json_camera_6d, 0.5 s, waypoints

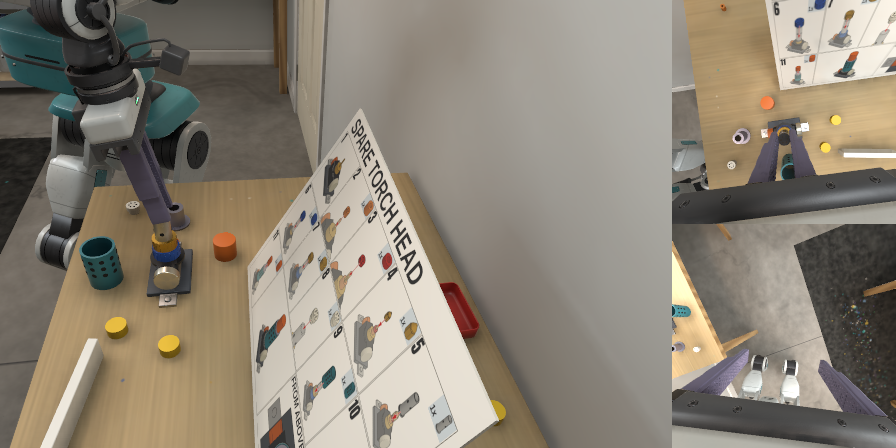R -689 -262 679, -6 77 63, -95 -25 21, 128. L -235 -23 674, 11 76 65, 17 63 -76, 20. Base. Camera 547, 6 -77 -63
{"right": {"position": [-0.689, -0.262, 0.679], "rotation": [-0.318, 0.582, -0.748, -0.946, -0.248, 0.210], "gripper": 0.128}, "left": {"position": [-0.235, -0.023, 0.674], "rotation": [0.979, -0.195, 0.064, 0.175, 0.626, -0.760], "gripper": 0.020}, "base": [0.000, 0.000, 0.000]}

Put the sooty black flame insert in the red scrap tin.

{"right": {"position": [-0.689, -0.262, 0.679], "rotation": [-0.318, 0.582, -0.748, -0.946, -0.248, 0.210], "gripper": 0.128}, "left": {"position": [-0.223, -0.053, 0.661], "rotation": [0.983, -0.179, 0.037, 0.142, 0.623, -0.769], "gripper": 0.000}, "base": [0.000, 0.000, 0.000]}
